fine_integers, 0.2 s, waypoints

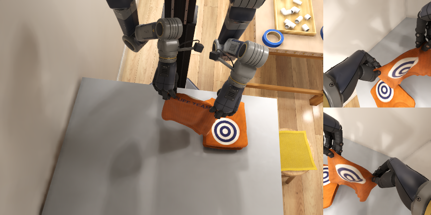R 327 18 1095, 7 20 -98, 98 -19 3, 0, tips 19 39 125, 22 55 127, 4 54 124, -12 46 122, -28 49 109. L 367 173 1094, -4 -13 -99, -97 26 0, 0, tips 13 -40 123, 22 -56 127, 1 -56 126, -12 -47 122, -28 -49 109. Base. Camera 716 38 1890, -38 -6 -92, -13 99 -1
32665,1820,109543,-23260,-19279,-2695,0,1872,3924,12483,2223,5454,12689,391,5387,12361,-1238,4640,12185,-2763,4930,10927,36687,17264,109447,18492,-24043,1178,49,1269,-4006,12339,2193,-5560,12690,109,-5551,12565,-1226,-4719,12190,-2804,-4932,10911,0,0,0

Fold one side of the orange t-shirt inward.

32772,2973,109557,-22625,-19975,-2679,0,2155,8404,9669,1748,2351,11084,467,4507,11925,-1243,4659,12195,-2753,4926,10927,35811,18556,109437,19204,-23564,1101,0,2180,-8130,9779,1852,-2637,11212,474,-4181,11847,-1227,-4798,12191,-2794,-5007,10910,0,-8,0
